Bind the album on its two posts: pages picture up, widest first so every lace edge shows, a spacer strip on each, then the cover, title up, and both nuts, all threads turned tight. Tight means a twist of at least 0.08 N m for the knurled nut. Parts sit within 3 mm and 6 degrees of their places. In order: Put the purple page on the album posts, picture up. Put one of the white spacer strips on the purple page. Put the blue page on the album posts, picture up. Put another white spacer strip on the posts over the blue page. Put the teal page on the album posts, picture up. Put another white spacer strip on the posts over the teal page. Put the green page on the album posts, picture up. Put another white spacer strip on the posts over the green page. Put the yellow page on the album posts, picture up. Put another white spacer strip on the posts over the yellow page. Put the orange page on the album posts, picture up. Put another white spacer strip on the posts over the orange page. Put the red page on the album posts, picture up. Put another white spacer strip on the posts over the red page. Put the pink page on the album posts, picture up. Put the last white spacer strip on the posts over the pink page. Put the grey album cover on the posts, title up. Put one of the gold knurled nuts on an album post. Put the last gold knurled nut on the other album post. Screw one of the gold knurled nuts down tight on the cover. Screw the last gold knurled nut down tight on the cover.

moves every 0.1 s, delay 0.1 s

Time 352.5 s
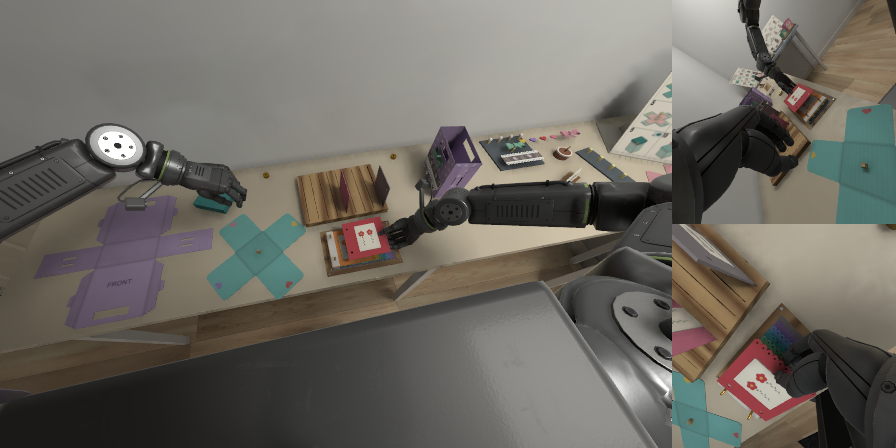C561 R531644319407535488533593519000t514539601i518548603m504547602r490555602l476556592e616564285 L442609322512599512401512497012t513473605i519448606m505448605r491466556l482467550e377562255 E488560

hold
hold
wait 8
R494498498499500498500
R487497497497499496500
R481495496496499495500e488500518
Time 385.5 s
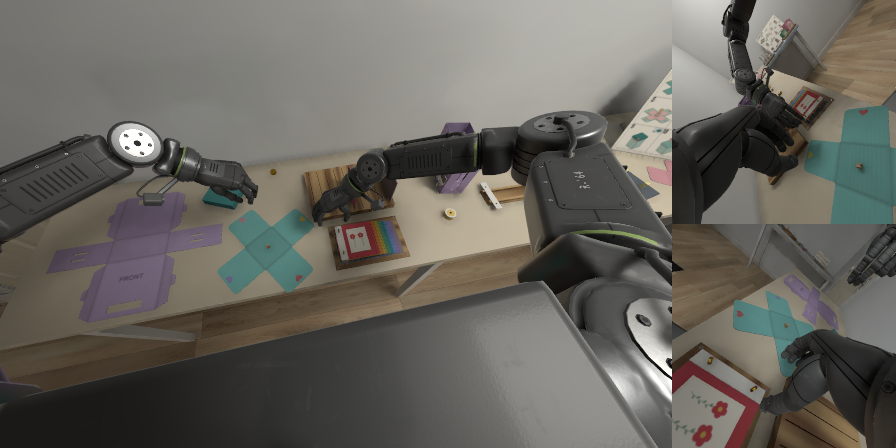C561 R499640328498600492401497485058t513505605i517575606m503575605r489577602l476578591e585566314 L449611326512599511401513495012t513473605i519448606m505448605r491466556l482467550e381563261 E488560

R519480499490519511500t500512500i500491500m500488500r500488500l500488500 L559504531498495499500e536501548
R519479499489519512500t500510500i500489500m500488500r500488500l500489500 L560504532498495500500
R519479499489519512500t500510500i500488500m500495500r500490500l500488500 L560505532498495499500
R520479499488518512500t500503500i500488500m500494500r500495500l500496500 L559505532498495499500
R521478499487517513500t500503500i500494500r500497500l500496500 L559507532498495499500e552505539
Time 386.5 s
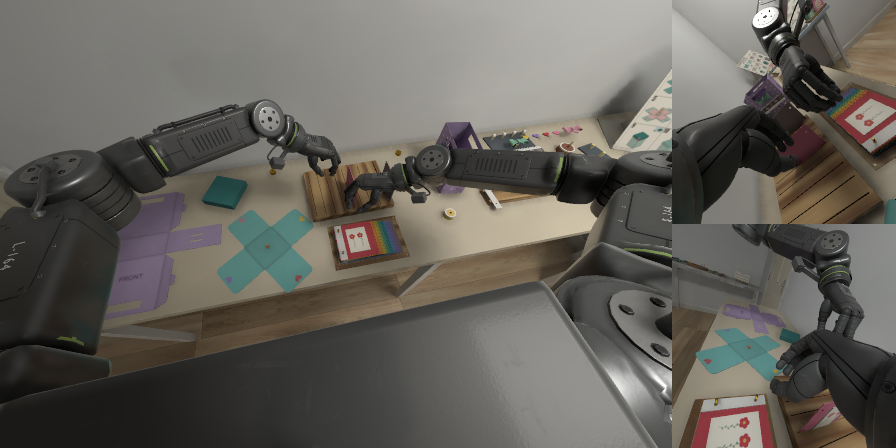C561 R513623328457586472413470539014t513527603i517553605m503554605r489554602l477556592e609567293 L496617352513599504403514481012t513473605i519448606m505448605r491466556l482467550e417567294 E488560

R524474499480509511500t501512497i500493498m500496499 L537519520499497499500
R525473499478507510500t500496501i500502500m500501500 L522521511
R525473499477505508500t499493502i500505501 L508519504
R524472499476504506500t499491503m500503501 L501512500501499500500
R524473500476502504500
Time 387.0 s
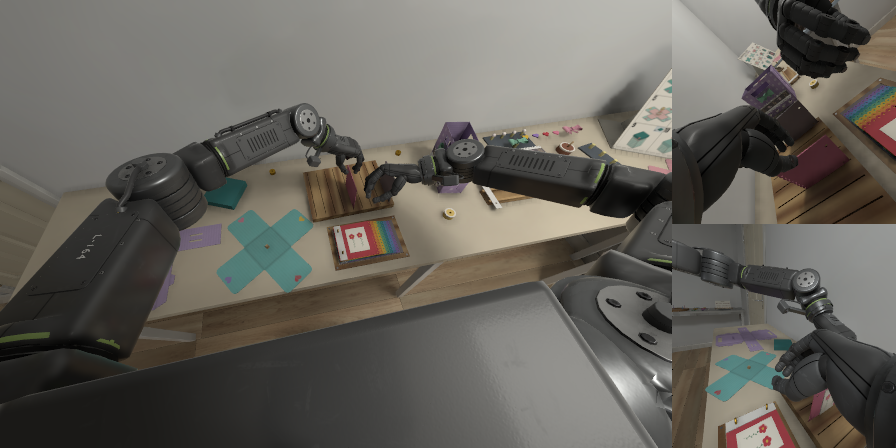C561 R523611327441567456424472559010t513529603i517551605m503552605r489554602l477556592e615565284 L511625360514599502404514477012t513473605i519448606m505448605r491466556l482467550e435572298 E488560

R523473500476501503500
R523475500477500501500
R520477499478499500500
R517481499481499499500
R512485499485499499500
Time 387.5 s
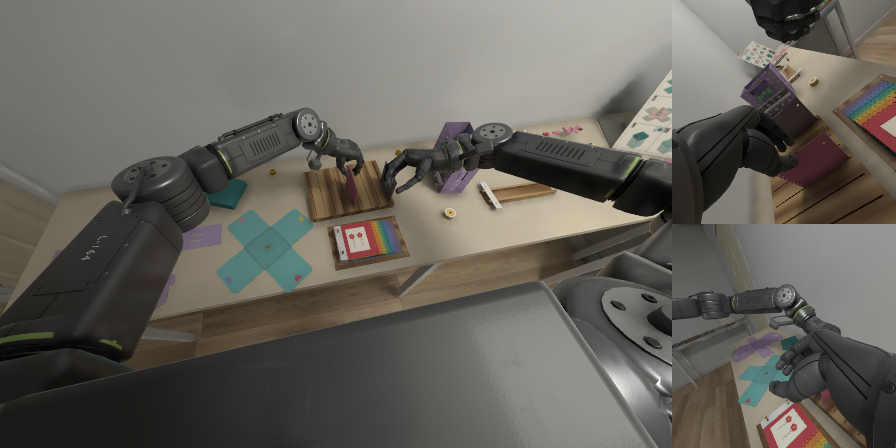C561 R533600327437547438426490567016t513525605i517553605m503554605r489554602l477556592e618562281 L511626360514599503404514477012t513473605i519448606m505448605r491466556l482467550e436573298 E488560

R508489499490499499500
hold
hold
hold
hold
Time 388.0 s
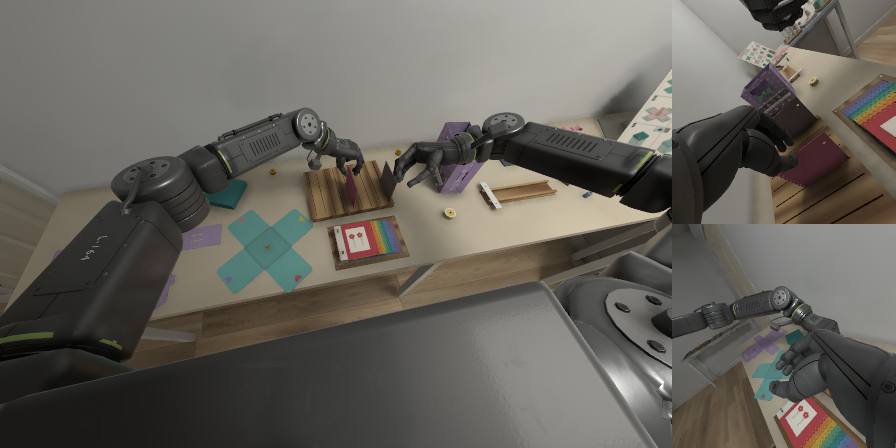C561 R537596327439538431426501567016t513525605i517553605m503554605r489554602l477556592e618561281 L511626360514599503404514477012t513473605i519448606m505448605r491466556l482467550e436573298 E488560

hold
hold
R498499498
hold
R498499498
R498500498
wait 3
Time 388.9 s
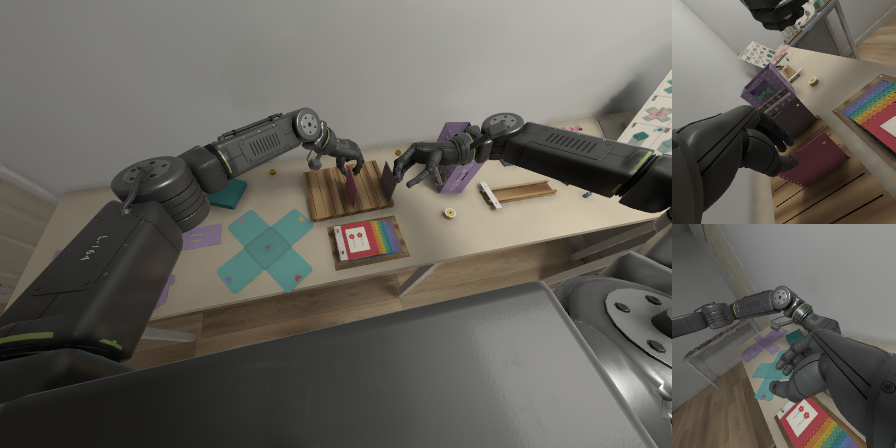C561 R536596327439538431425501567016t513525605i517553605m503554605r489554602l477556592e618561281 L511626360514599503404514477012t513473605i519448606m505448605r491466556l482467550e436573298 E488560

L501506499
L503512500500501500500
L503517500
L502516500
L500511499
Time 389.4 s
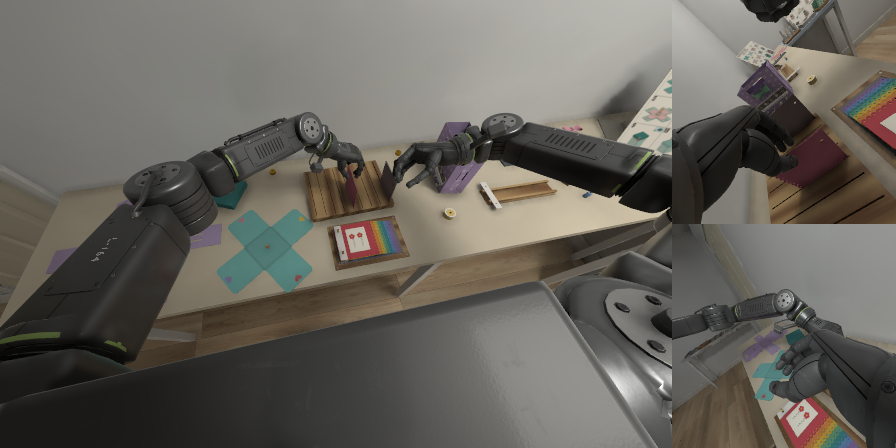C561 R536596327439538431425501567016t513525605i517553605m503554605r489554602l477556592e618561281 L512630360514599503404514478012t513473605i519448606m505448605r491466556l482467550e438575298 E488560

hold
hold
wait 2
Lt500494500i500506500m500504501
hold
Lt500494500i500506500m500505500
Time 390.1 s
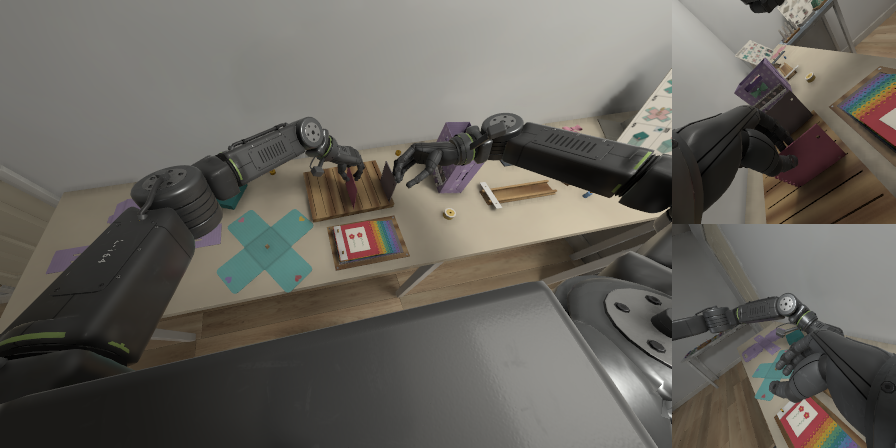C561 R536596327439538431425501567016t513525605i517553605m503554605r489554602l477556592e618561281 L512632361514599503403514478011t513472605i520449606m505449605r491466556l482467550e440577298 E488560

Lt500494499i500506499m500506499
Lt500497499i500503499m500502499
Lt501493497i499504498m500503498r500500499l500500499
Lt501488495i499506497m500505497r500500497l501500498
Lt502485494i498508497m500506497
Ll501499498
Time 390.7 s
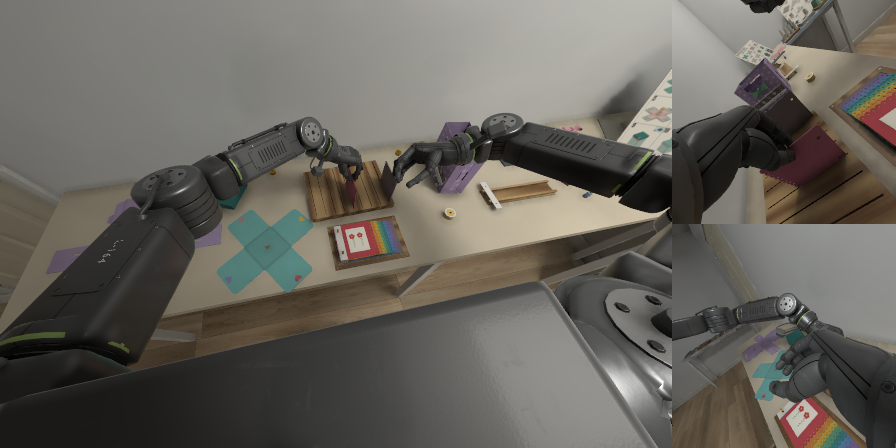C561 R536596327439538431425501567016t513525605i517553605m503554605r489554602l477556592e618561281 L512632361514599503403514478000t513465604i520456605m505455604r491466554l482467549e440577298 E488560

Lr500500498l501500498
Lr500500498
Lr500500498l500500498
L499498498e502496501
L499492499r500500498l500500498
L499485499
L499477498
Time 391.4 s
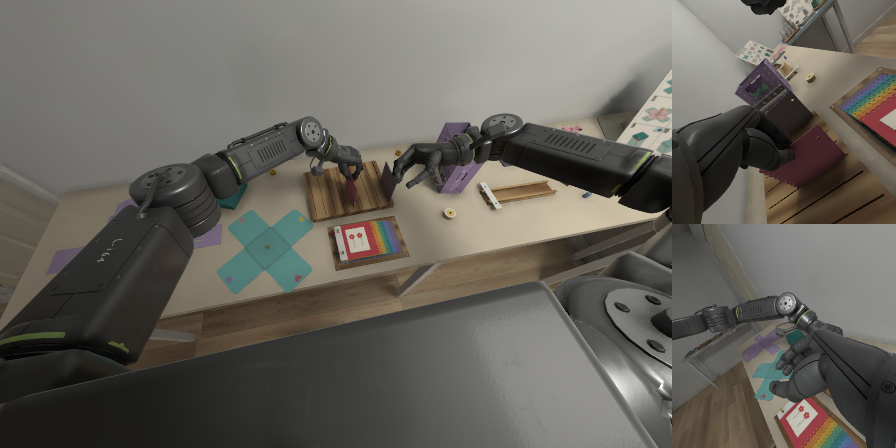C561 R536596327439538431425501567016t513525605i517553605m503554605r489554602l477556592e618561281 L512632361514599503404514478000t513465604i519456605m506455604r492467550l482467545e439576298 E488560

L499469498r500499498l500499499
L499458498
L499447499
L499438498e492466505
L499435495501501500500r500499499l500499499e491464504
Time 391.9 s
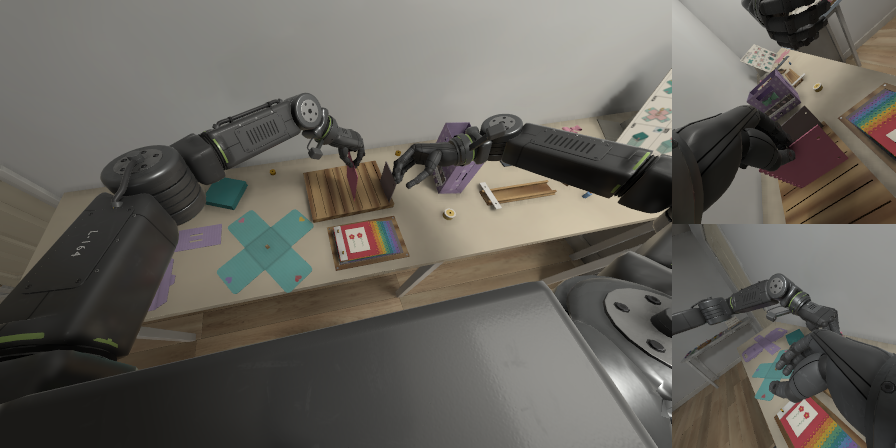C561 R536596327439538431425501567016t513525605i517553605m503554605r489554602l477556592e618561281 L512616361513599503404514478000t513465604i519456605m506455605r492466548l482466544e436569299 E488560

L498443481503506499500e481469500
L498456463506512497500e471480496
L497472446508517496500e462491491
L497484437509520495500e459499487
L497494432510522495500e462506486
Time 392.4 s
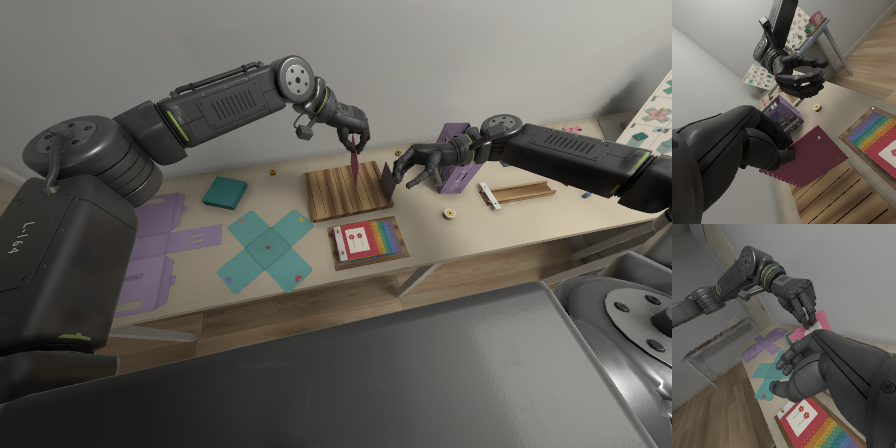C561 R536597327439538431425501567016t513525605i517553605m503554605r489554602l477556592e618561281 L511597349517598508402517491000t513465604i519456605m506455605r492465547l482465543e426558299 E488560

R499500498 L497500430510522495500r499499499e465510485
R495503494 L498505430510522495500e469512485
R490507488 L497508430510522495500
R483512479 L497509431510523495500
R478514473 L497510431509522495500
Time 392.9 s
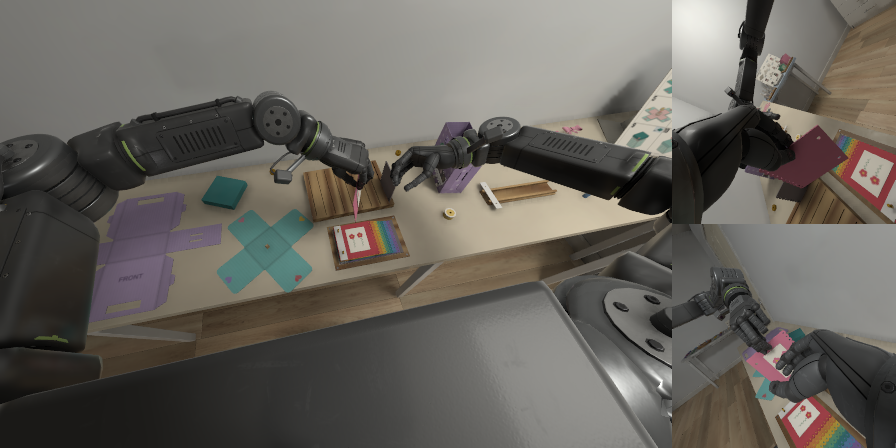C561 R534598325439538431425501567016t513525605i517553605m503554605r489554602l477556592e618561281 L511597322527595517406523524000t513465604i519456605m506455605r491464547l482465543e411560293 E488560

R476514471 L497509435509521495500e485514488
R477513472 L498508441508519496500
R480511476 L498506453507516497500
R485508481 L499504465505512498500
R490505489 L499502479
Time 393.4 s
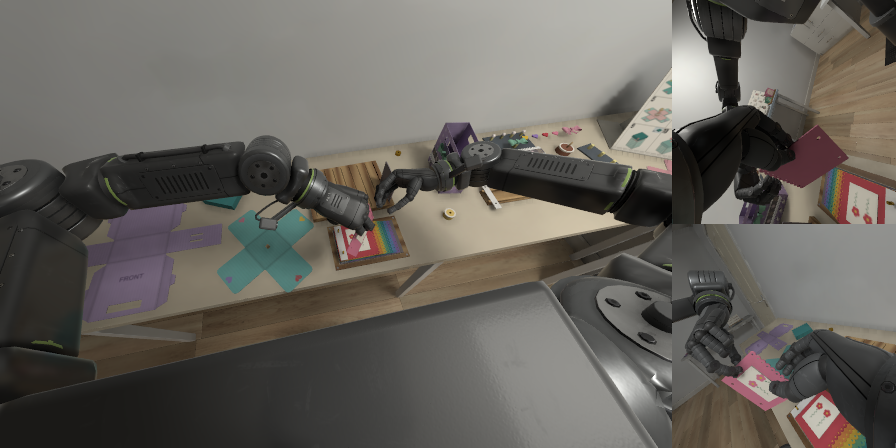C561 R526603315439538431425501567016t513525605i517553605m503554605r489554602l477556592e619563280 L511600299537591520417523551000t513465604i519456605m506455605r491464547l482465543e404565288 E488560

R495502494
L499500495500501499500
hold
hold
hold
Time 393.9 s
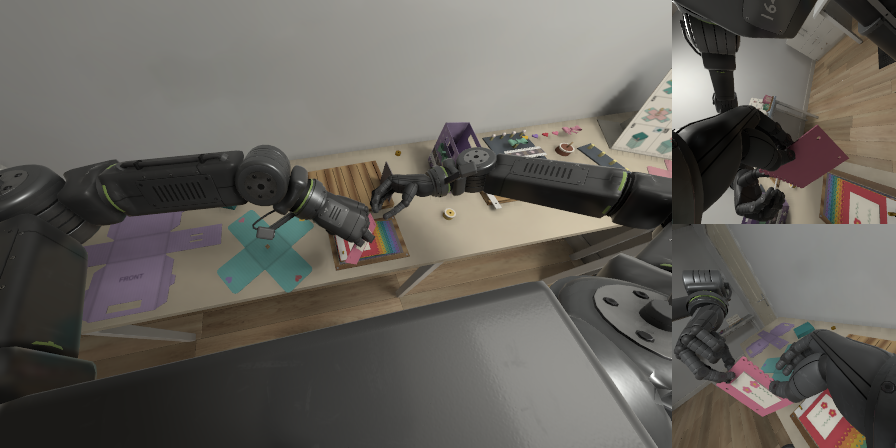C561 R524604313439538431426501567016t513525605i517553605m503554605r489554602l477556592e619563280 L510601295539590520419523554000t513465604i519456605m506455605r491464547l482465543e403566287 E488560

hold
R496503494501501500500
R492507490501502500500
R489509487501502500500
R488508486
R489507487
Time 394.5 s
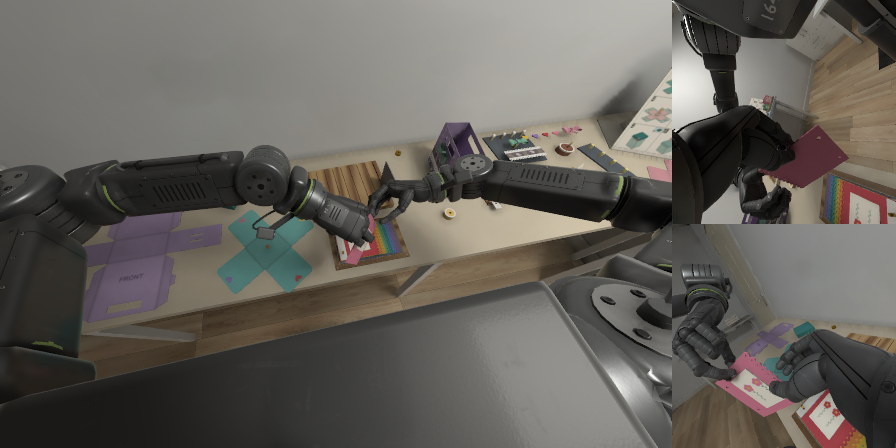C561 R522607310437539432427500568016t513525605i517553605m503554605r489554602l477556592e619564280 L510601295539590520419523555000t513465604i519456605m506455605r491464547l482465543e403566287 E488560

R490505488
R493504491
hold
hold
R499499499
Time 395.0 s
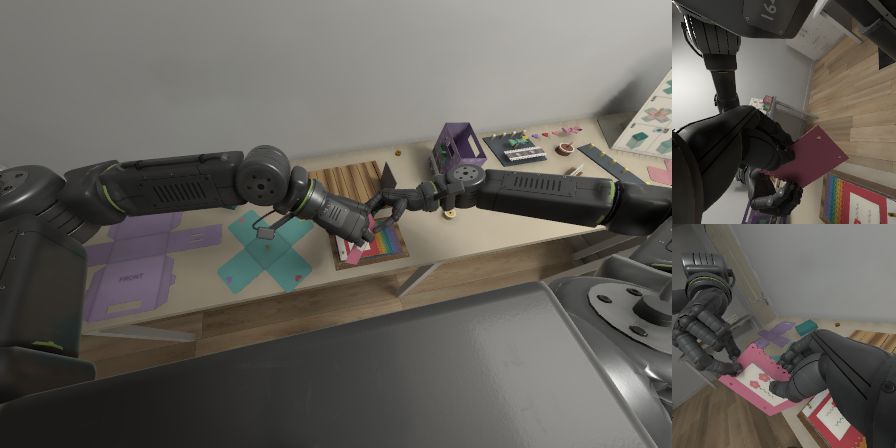C561 R519609307437539432427500568016t513525605i517553605m503554605r489554602l477556592e619565280 L510601295539590520419523555000t513465604i519456605m506455605r491464547l482465543e403566287 E488560

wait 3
Rt500506500i500497500m500497500r500501500l500501500
Rt502513496i501494498m500494497
Rt502514496i501494498m500494497
Rt502514495i500494498m500494497
Rt502510497i499494498m500494497
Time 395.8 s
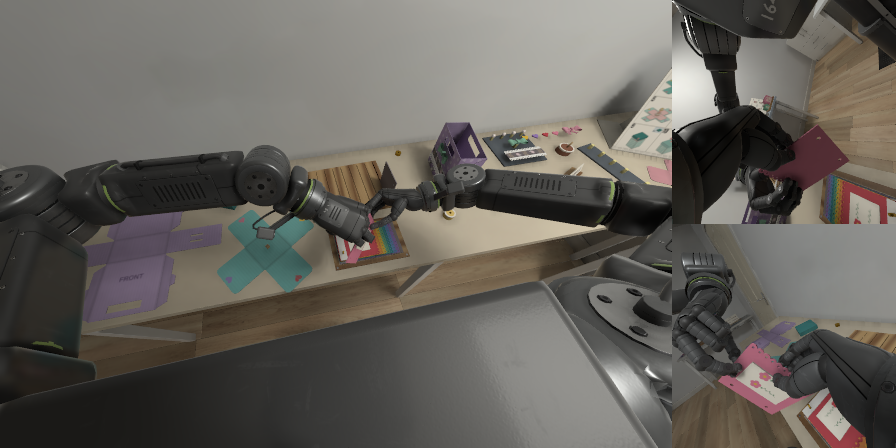C561 R519609307437539433427500568000t514536602i518548603m503548603r489555602l477556592e619565280 L510601295539590520419523555000t513465604i519456605m506455604r491464547l482465543e403566287 E488560

Rt501511496
Rt501512494i500494497
Rt501514493
Rt501514492
Rt501514492
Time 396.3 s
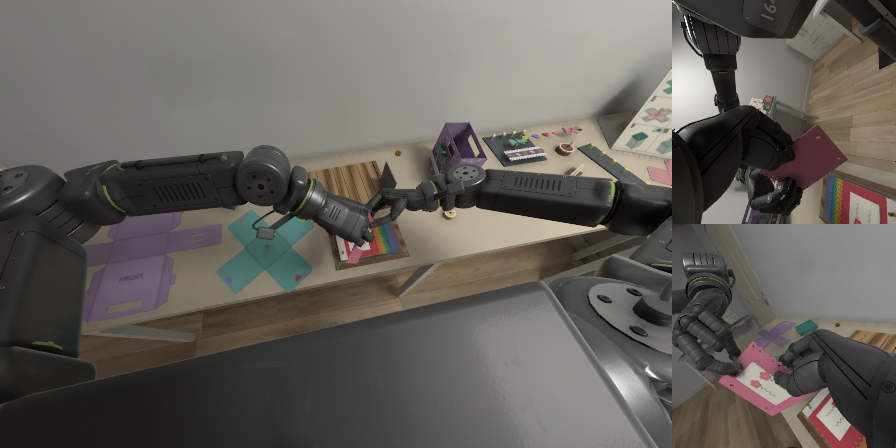C561 R519609307437539432427500568000t514538602i519547603m503548603r489555602l477556592e619565280 L510601295539590520419523554000t513465604i519456605m506456604r491464547l482465543e403566287 E488560

Ri499494498
hold
hold
Lt501493498i499504499m499503499
L500498498t499500500i500501500m500499500
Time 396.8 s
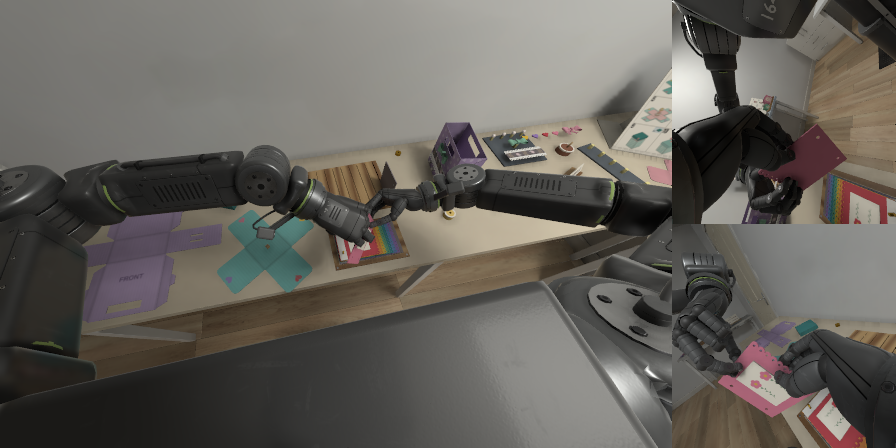C561 R519609307437539432427500568000t514539601i518548603m503548603r489555602l477556592e619565280 L510601295539590520419523554000t513465604i519456606m506456604r491464547l482465543e403566287 E488560

Lt500501500i500499500
L499496498t500501500i500498500m501498500
L495489497t500501499i500498499m500497500
L489479495t500502499i500497499m500497500
L478471496499498501500t500505500i500495500m500495501r500501503l500500501
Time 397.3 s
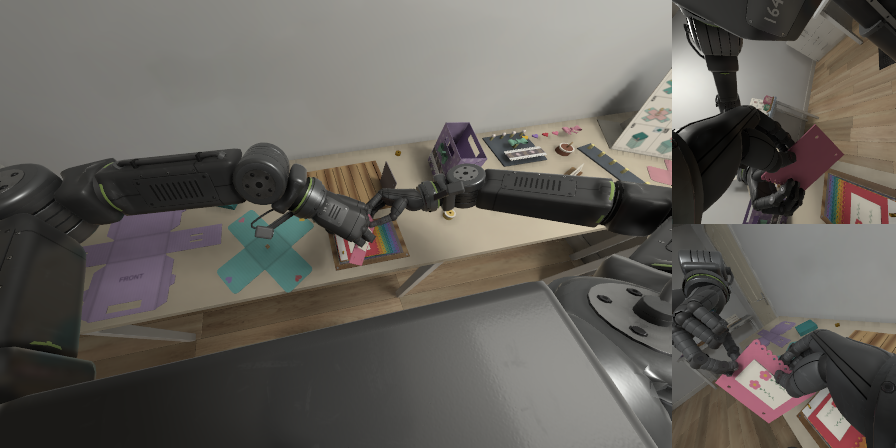C561 R519609307437539433427500568000t514539601i518548604m503548603r489555602l477556592e618565280 L510599295539590519419523555002t513468604i520454605m506453604r491464547l482465543e403566287 E488560

R499500499500501499500 L467468499498495502500l500502505e473481481
R500502500498503498500 L454475506496491503500r500502506l500501504e467483472
R501504501495505497500 L445485513495488504500r500500504l500501502e462490464
R503508503491508495500 L439498519494486504500m499499500r500500502l501501502e462495459
R505510504488511493500 L438508522494485505500r500500502l501501502
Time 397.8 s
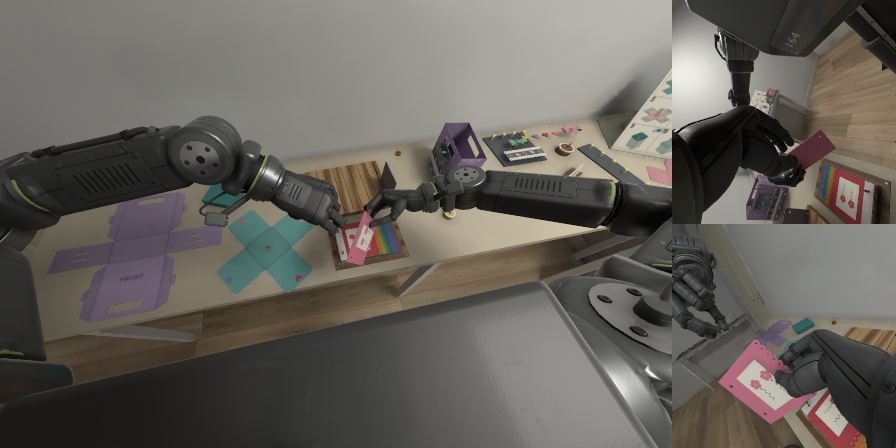C561 R519610307436538434429504571000t514539601i518548604m503548602r489555602l477556592e619565280 L494589297534592520414522545011t512473604i520449606m506449605r491466552l481466547e392560278 E488560

R507512505486513492500 L438515525494485505500
R508513505485515492500 L440520526494484505500
R508514506485515491500 L441525526494484505500r500500502l500500501
R508514506484516491500 L442528526494484506500
R508514507484515491500 L443530526495484506500l500500501
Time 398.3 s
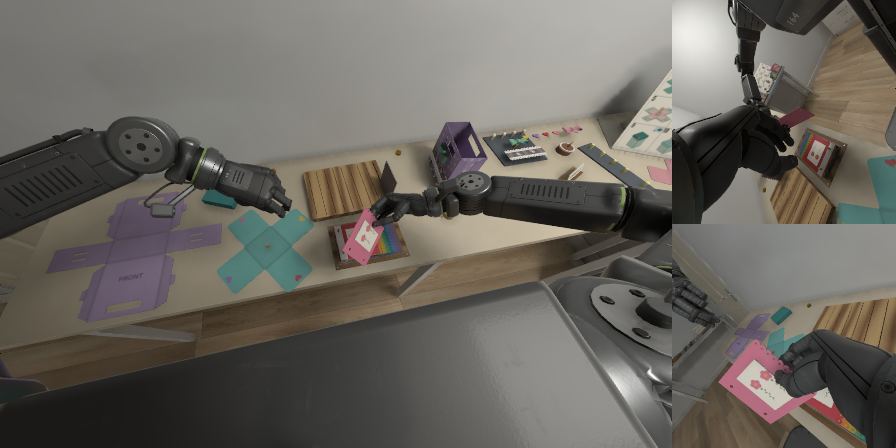C561 R522614310427532440446527580000t514539601i518548604m503548602r489555602l477556592e620563277 L469595308524595518405520523012t512473604i520449606m505448605r491466555l482468549e380560263 E488560

R508514506484516491500 L444530526494485506500e491501481
R508514506484515491500 L447527524495486505500
R508513506484516491500 L452523522495487505500
R508514506484515491500 L461518517496489504500
R508514507484516490500 L470512513497492503500
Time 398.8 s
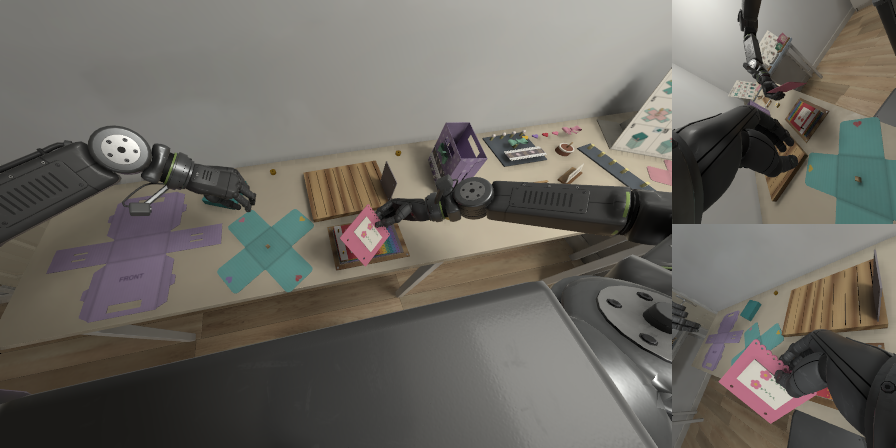C561 R525620314419529449469551580000t514539601i518548604m503548602r489555602l477556592e621562276 L447607318514598514401514502012t512473604i520449606m505448605r491466555l482468550e377562254 E488560

R508514506484515490500 L482506507499495502500
R508513506484516491500
R508513506484516491500
R508513506484516491500 L500500499
R508513506484516490500
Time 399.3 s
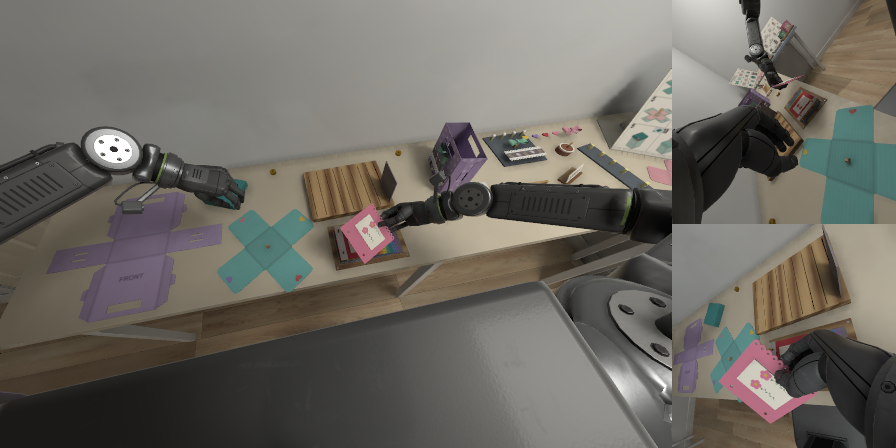C561 R528626317413530461493571570000t514539601i518548604m503548602r489555602l477556592e621561277 L441609321512598513401512496012t512473604i520449606m505448605r491466555l482468550e376562253 E488560

R507513507484516490500e496497510
R507514507484516491500
R507513507484515491500
R507513506484515491500
R507513505484515491500
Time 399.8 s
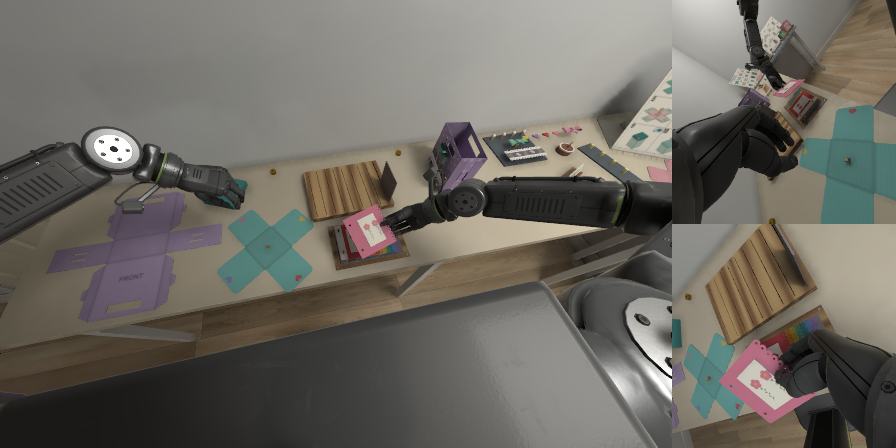C561 R531632320410534473517585551000t514539601i518548604m503548602r489555602l477556592e620560280 L441609321512598513401512496012t512473604i520449606m505448605r491466555l482468550e376562253 E488560

R507513505484516491500
R507513505484516491500
R506514505486514492500
R505516504488511493500
R503519502492507495500
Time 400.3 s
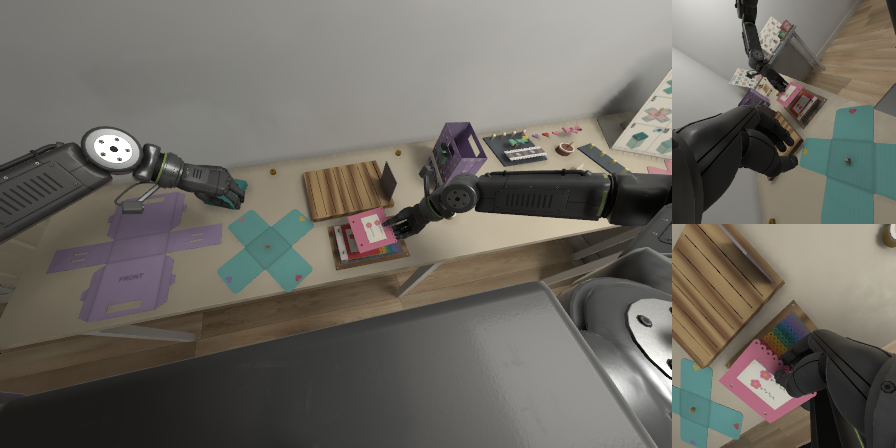C561 R534638323410540485536590526000t514539601i518548604m503548602r489555602l477556592e617561284 L441609321511598513401512496012t512473604i520449606m505448605r491466555l482468550e376562253 E488560

R501520500
R501515500
R500508499
hold
hold
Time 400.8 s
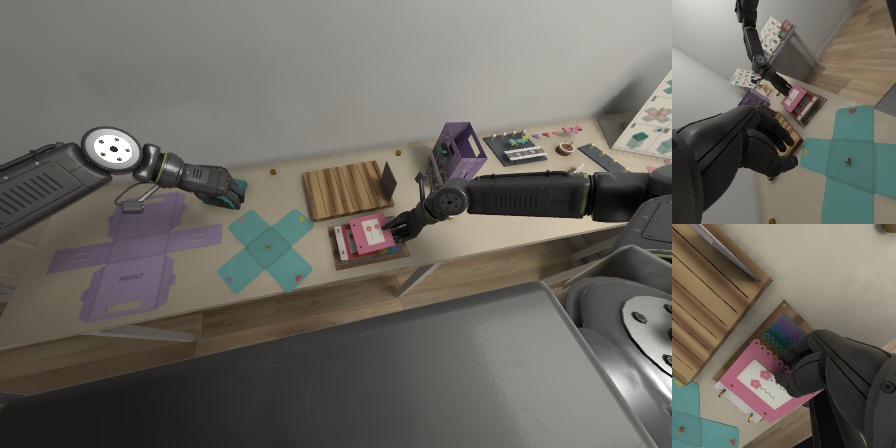C561 R535644324410542486540590519000t514539601i518548604m503548602r489555602l477556592e615563287 L441609321511598513401512496012t512473604i520449606m505448605r491466555l482468550e376562253 E488560

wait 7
R501499500
L501500499
hold
hold
hold
